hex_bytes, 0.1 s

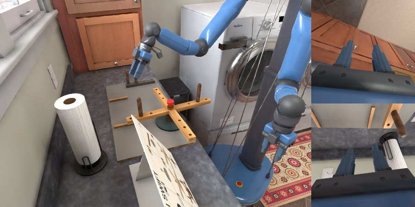R -123 419 880, -44 85 -28, 52 -1 -85, 41. L 428 613 520, -3 100 -4, 49 -3 -87, 45. Base. Camera 683, -2 56 83, 100 4 0

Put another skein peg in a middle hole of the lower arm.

87C6DE7F181581B83C91580080080080080080085F800800800
